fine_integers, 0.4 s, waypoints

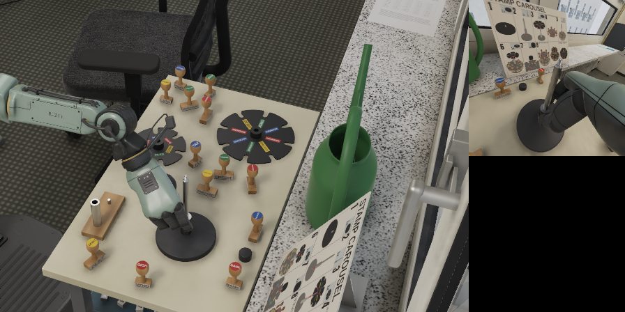R 605 79 795, 28 29 -91, 71 -70 0, 9, tips 18 36 149, 21 75 150, 8 54 76, -13 51 67. Camera 1156 -827 2032, -31 64 -70, 88 47 4
60501,7921,79487,-26945,-11306,-5706,909,1848,3612,14867,2138,7489,15018,844,5373,7600,-1344,5137,6712

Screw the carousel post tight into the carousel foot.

60570,7998,79441,-29610,-5083,-6207,0,2248,4513,14668,2266,6537,14749,843,5292,7663,-1340,5097,6734
